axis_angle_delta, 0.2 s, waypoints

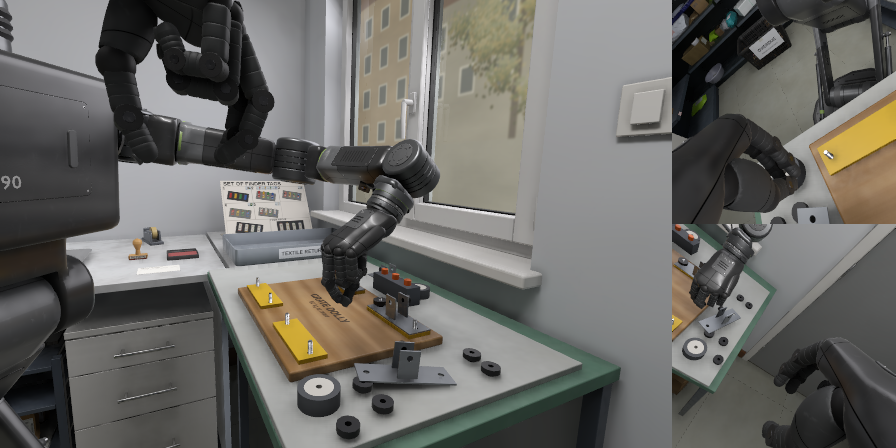R 411 -157 349, 0 0 -100, 81 58 0, 37, tips 15 21 124, 24 72 125, 6 73 125, -10 40 66, -22 39 59. L 474 134 141, 0 0 -100, 77 63 0, 0, tips 15 -43 124, 24 -53 125, 6 -51 125, -10 -41 60, -21 -40 55. Base. Camera 567 -385 335, -20 97 -15, 98 21 2

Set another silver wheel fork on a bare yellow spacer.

right position: 0.3 0.0 -0.1; rotation: 0.07 0.75 -0.66 0.1; gripper: 3.7; thumb: 0.0 0.0 0.0; index: 0.0 0.0 0.0; middle: 0.0 -0.1 0.0; ring: 0.0 0.0 0.0; little: 0.0 0.0 0.0
left position: 0.1 -0.1 -0.1; rotation: -0.04 1.00 -0.03 0.1; thumb: 0.0 -0.3 -0.1; index: 0.0 0.1 -0.1; middle: 0.0 0.2 -0.1; ring: 0.0 0.0 0.0; little: 0.1 0.0 -0.1
base: -0.2 0.1 0.0
